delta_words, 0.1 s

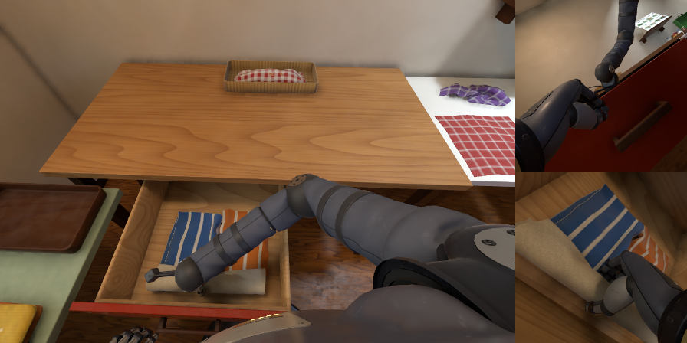R -165 756 138, 2 94 -34, -7 35 94, 46, tips 17 3 124, 21 65 126, 4 64 126, -13 62 122, -28 86 109. L -239 623 -13, 35 61 71, -28 79 -55, 0, tips 15 -43 124, 21 -53 125, 4 -51 125, -12 -51 121, -27 -53 109. Base. Head -18 54. Camera 1405, 0 81 59, 100 0 0

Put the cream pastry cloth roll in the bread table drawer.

R up 1 tipaway 0 close 15t499531497i500485496m501490496r501495498l501501500 L right 0t501496499i500503499m500501500r500500500l500500500 B500500500
